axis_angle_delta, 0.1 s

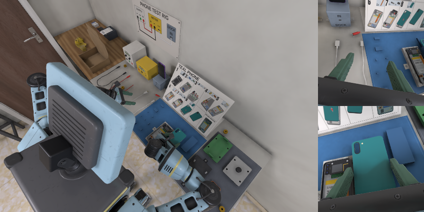R 459 -123 53, 69 -10 -72, -15 -99 0, 78. L 480 226 158, 65 -40 -64, -51 -86 2, 70. Base. Camera 191 -296 945, 38 37 -85, 64 -77 -5

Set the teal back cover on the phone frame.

right position: -2.5 4.4 0.0; rotation: -0.02 0.71 -0.71 0.7; gripper: 7.5
left position: 0.0 0.0 0.0; rotation: -0.71 -0.57 -0.41 0.1
base: 0.0 0.0 0.0
